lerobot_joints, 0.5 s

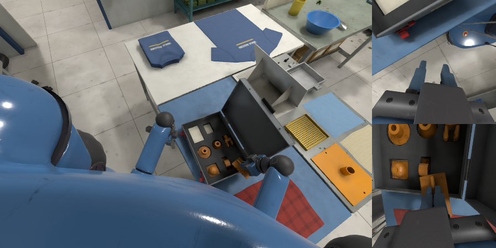R joints 9 -16 119 20 -98 -60, 355 -183 111, 12 33 -94, 82 -56 -9, 7. L joints -1 -12 114 0 -102 -82, 360 212 89, 0 0 -100, -99 -12 0, 33. Torso joints 781. Base. Camera 90 22 888, 44 16 -89, 34 -94 0
{"right_j1.pos": 9.4, "right_j2.pos": -16.3, "right_j3.pos": 118.9, "right_j4.pos": 20.4, "right_j5.pos": -98.2, "right_j6.pos": -60.4, "right_grip.pos": 7, "left_j1.pos": -0.8, "left_j2.pos": -11.8, "left_j3.pos": 113.8, "left_j4.pos": -0.1, "left_j5.pos": -101.9, "left_j6.pos": -82.5, "left_grip.pos": 35, "t1.pos": 781.4, "forward.pos": 0.0, "left.pos": 0.0, "turn_left.pos": 0.0}

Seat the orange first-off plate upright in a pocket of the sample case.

{"right_j1.pos": -12.9, "right_j2.pos": -11.6, "right_j3.pos": 112.1, "right_j4.pos": 18.9, "right_j5.pos": -82.7, "right_j6.pos": -35.3, "right_grip.pos": 0, "left_j1.pos": -0.8, "left_j2.pos": -11.8, "left_j3.pos": 113.8, "left_j4.pos": 0.0, "left_j5.pos": -101.9, "left_j6.pos": -82.5, "left_grip.pos": 35, "t1.pos": 781.4, "forward.pos": 0.0, "left.pos": 0.0, "turn_left.pos": 0.0}
